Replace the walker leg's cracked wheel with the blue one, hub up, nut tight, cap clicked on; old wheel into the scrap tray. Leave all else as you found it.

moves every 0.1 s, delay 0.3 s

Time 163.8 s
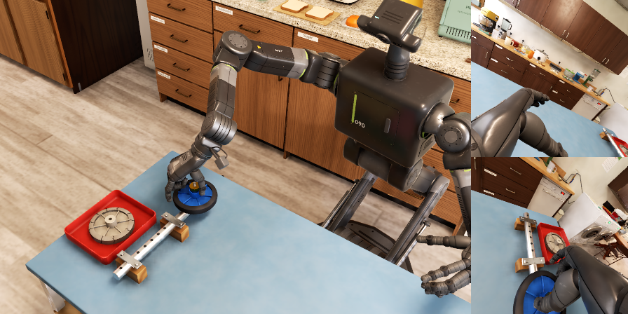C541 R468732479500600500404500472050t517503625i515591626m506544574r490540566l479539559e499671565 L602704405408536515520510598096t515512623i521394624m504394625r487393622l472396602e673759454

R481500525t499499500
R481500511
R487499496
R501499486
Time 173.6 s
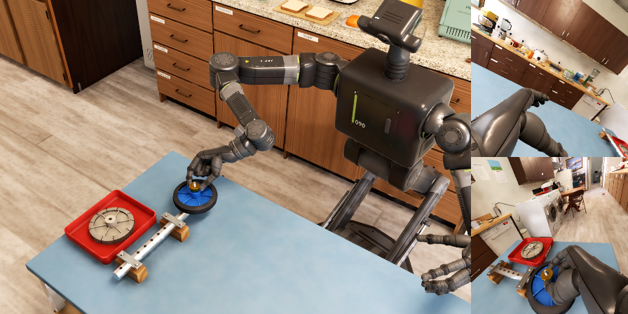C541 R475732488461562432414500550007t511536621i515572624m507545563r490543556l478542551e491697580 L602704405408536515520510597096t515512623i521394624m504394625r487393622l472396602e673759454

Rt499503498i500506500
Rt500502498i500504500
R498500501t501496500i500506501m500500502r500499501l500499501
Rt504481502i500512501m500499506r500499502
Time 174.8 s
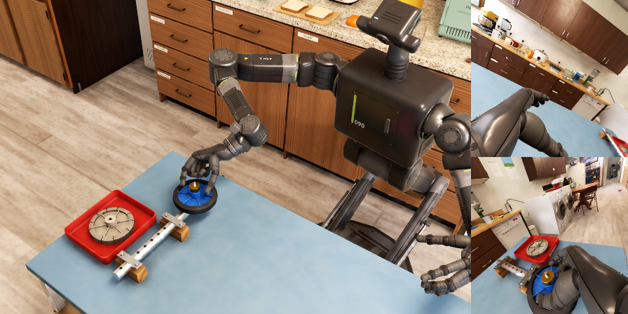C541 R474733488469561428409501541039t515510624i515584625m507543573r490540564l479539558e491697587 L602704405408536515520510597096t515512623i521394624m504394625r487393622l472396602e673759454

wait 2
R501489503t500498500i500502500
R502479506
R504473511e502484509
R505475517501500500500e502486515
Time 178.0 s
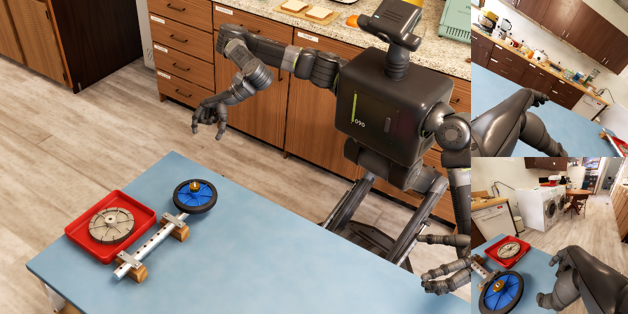C541 R480714523477581446408501540039t515510624i515584625m507543574r490540566l478539559e497688614 L602704405408536515520510597096t515512623i521394624m504394625r487393622l472396602e666760454

R501499501 L491502506500502501500
L480506512500505502500
L469509520501507504500
L463510526501509506500
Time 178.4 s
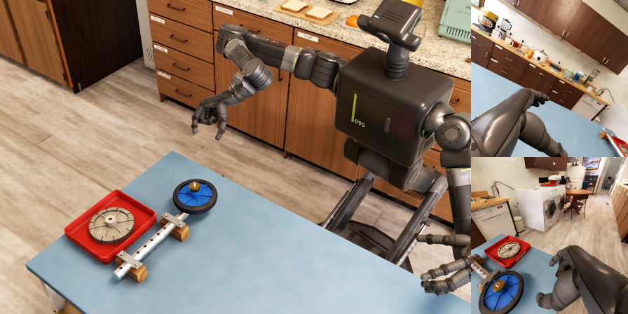C541 R480714523477581446408501540039t515510624i515584625m507543574r490540566l478539559e497688614 L602704405408536515520510597096t515512623i521394624m504394625r487393622l472396602e664761454

L460509531501510507500e474516521
L461508534501511508500e473516523
L463505537502511509500
L465504539503510509500
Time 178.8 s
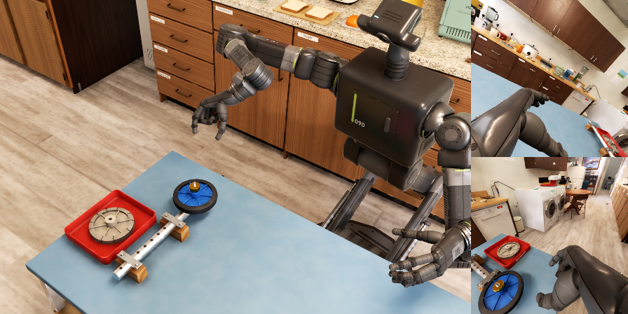C541 R480714523477581446408501540039t515510624i515584625m507543574r490540566l478539559e497688614 L588708415408529526531511595096t515512623i521394624m504394625r487393622l472396602e658765459

L468501541503510509500e488511524
L470499543503510510500e498509521
L474496544504510511500e507507516
L477493546504510512500e511506512
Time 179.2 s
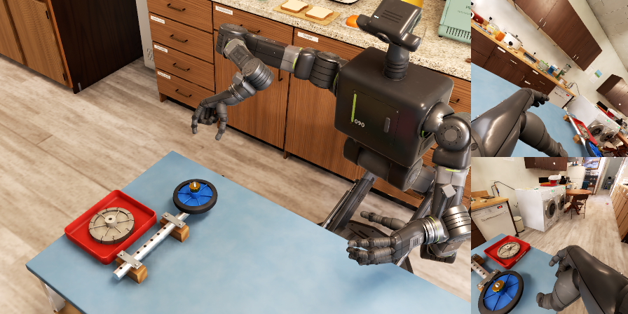C541 R480714523477581446408501540039t515510624i515584625m507543574r490540566l478539559e497688614 L571710431410517541543512589096t515512623i521394624m504394625r487393622l472396602e647772469

L481491544505510512500e510504509
L484490540505509511500e505503509
L490490530504506509500e504502505
L495492521503504506500e506500500
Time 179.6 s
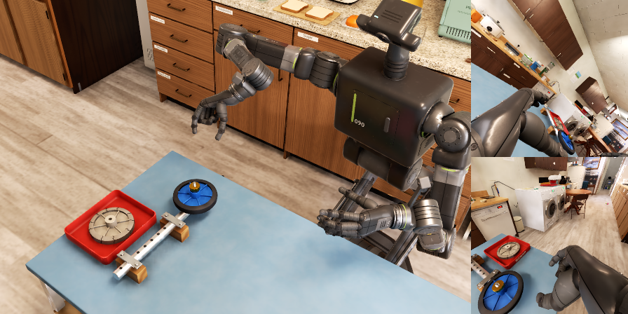C541 R480714523477581446408501540039t515510624i515584625m507543574r490540566l478539559e497688614 L560708451416500555554516583096t515512623i521394624m504394625r487393622l472396602e649775476

L498496511502503503500e505500498
hold
hold
hold
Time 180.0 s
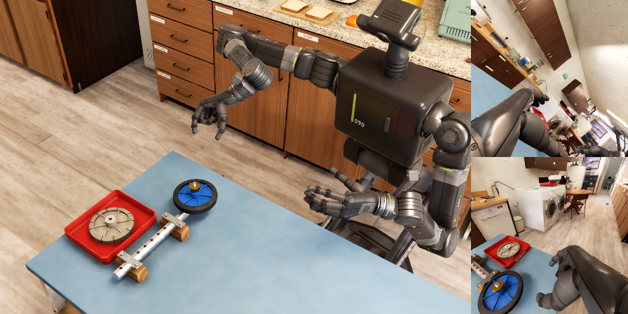C541 R480714524477581446408501540039t515510624i515584625m507543574r490540566l478539559e497688614 L556704464422488562559518579096t515512623i521394624m504394625r487393622l472396602e651776478

hold
hold
L502499499
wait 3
B500498498
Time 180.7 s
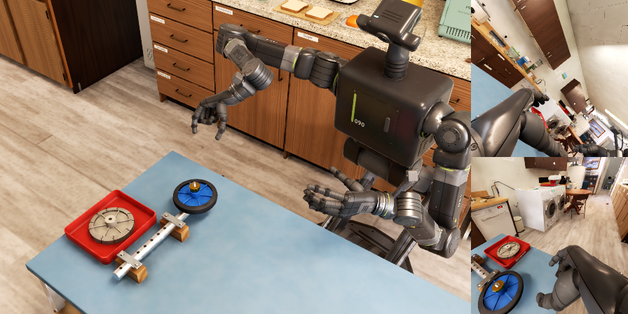C541 R480714523477581446408501540039t515510624i515584625m507543574r490540566l478539559e497688614 L556704464423487562560518578096t515512623i521394624m504394625r487393622l472396602e651775478

B501491492
B503480483
B505469475
B506460467
B506452461
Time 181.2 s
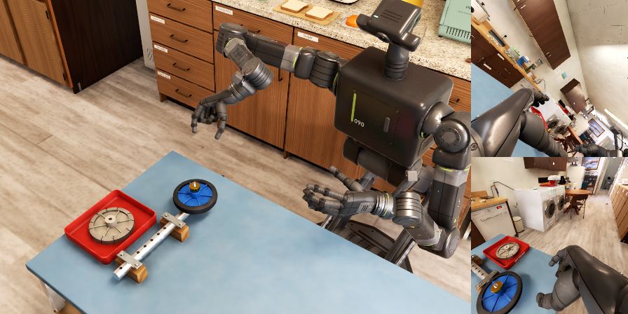C541 R480714525476581446409500541039t515510624i515584625m507543574r490540566l478539559e497688616 L555704464423487563560518578096t515512623i521394624m504394625r487393622l472396602e650775479

B506446455
B507441451
B507438448
B507438448
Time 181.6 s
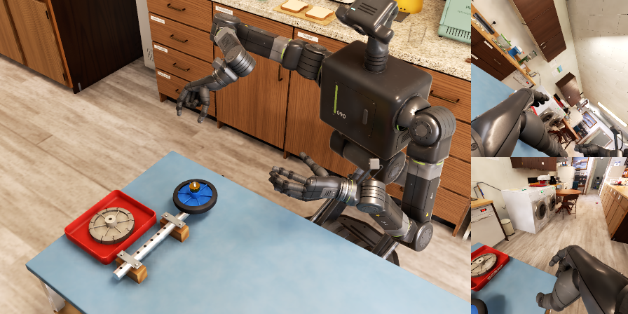C541 R464714549471581449413501549039t515510624i515584625m507543574r490540566l478539559e490688638 L533704481429487570567518572096t515512623i521394624m504394625r487393622l472396602e630775486

B507437447
B507441450
B506445454
B506452460
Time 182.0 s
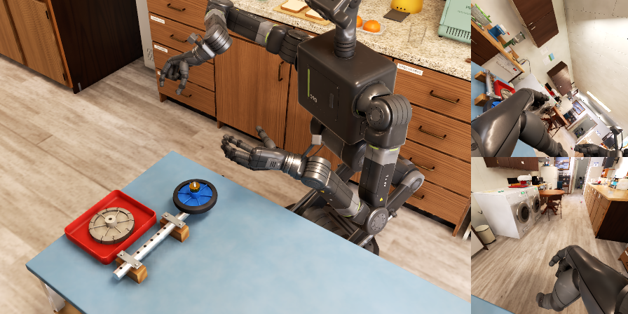C541 R445714590464581453422501562039t515510624i515584625m507543574r490540566l478539559e484688673 L503704512441487580578518561096t515512623i521394624m504394625r487393622l472396602e600775503

B505459466
B504469474
B503479482
B502489490
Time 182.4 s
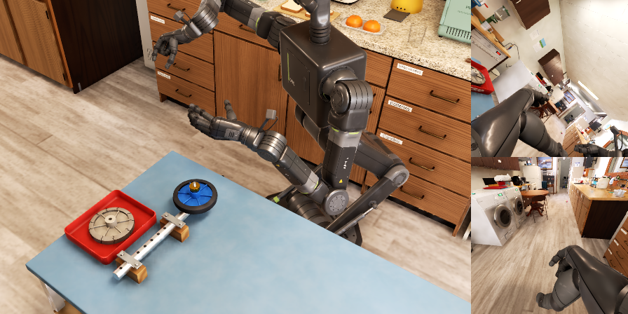C541 R433714630458581459431501572039t515510624i515584625m507543574r490540566l478539559e484688706 L480704545452487587585518549096t515512623i521394624m504394625r487393622l472396602e575775521

B502494495
L502499498 B506490491
B513481481
B519471471
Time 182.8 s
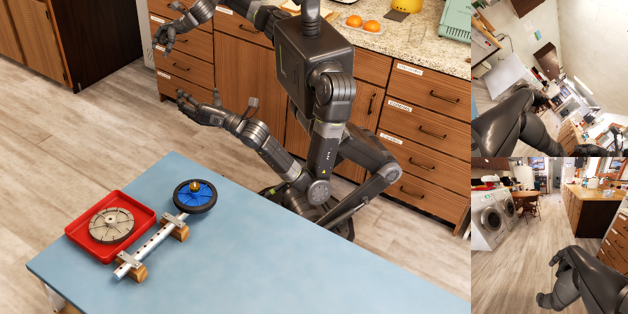C541 R430714646456581461435501576039t515510624i515584625m507543574r490540566l478539559e485687720 L472704560458487590588518544096t515512623i521394624m504394625r487393622l472396602e565775530

B524462463
B529455456
B532450451
B534445446
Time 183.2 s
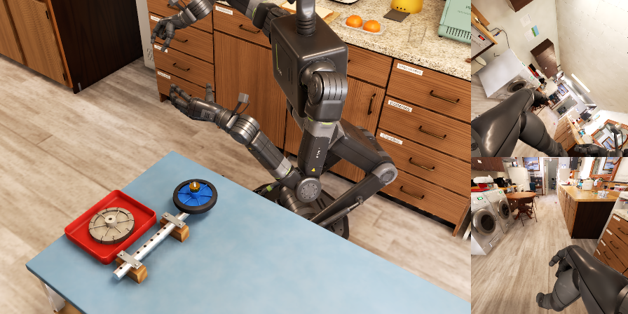C541 R427713658453581464439500580039t515510624i515584625m507543574r490540566l478539559e484688730 L464703569462487592590518540096t515512623i521394624m504394625r487393622l472396602e553775536

B535443444
B534445445
B533446447
B531449449
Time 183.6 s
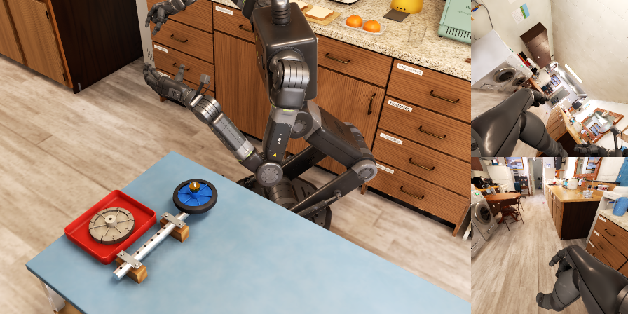C541 R415714695449581471451500587039t515510624i515584625m507543574r490540566l478539559e483688758 L439704601476487596595518526096t515512623i521394624m504394625r487393622l472396602e523775556

B528455455
B524462463
B520470470
B513480480
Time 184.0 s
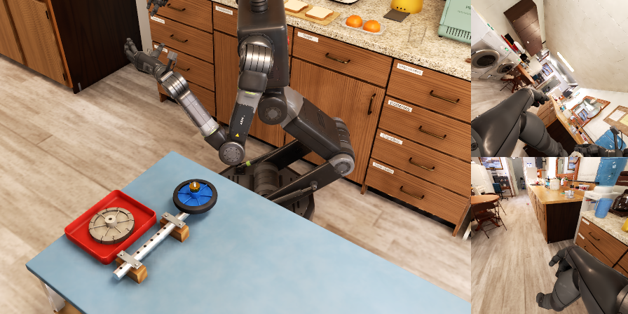C541 R409714737445581479466501594039t515510624i515584625m507543574r490540566l478539559e487688787 L418704641492487599598518511096t515512623i521394624m504394625r487393622l472396602e495775581

B507490490
hold
hold
hold
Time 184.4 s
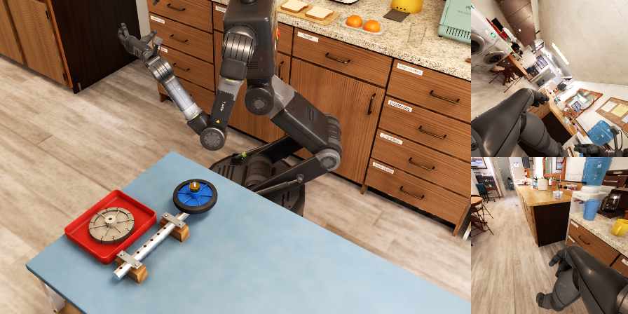C541 R409714762443581484475501597039t515510624i515584625m507543574r490540566l478539559e491687804 L409704665501487599598518501096t515512623i521394624m504394625r487393622l472396602e480775598

hold
R500502501
R502510499499500499500
R505522497498500497500
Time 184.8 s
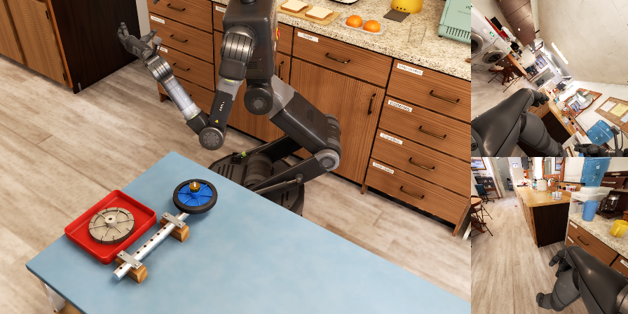C541 R410713762443581485475500597039t515510624i515584625m507543574r490540566l478539559e491687805 L409703665501487599598518501096t515512623i521394624m504394625r487393622l472396602e479775599

R508535496497501495500
R509544496496502494500
R510551497495502493500
R511553496495502493500
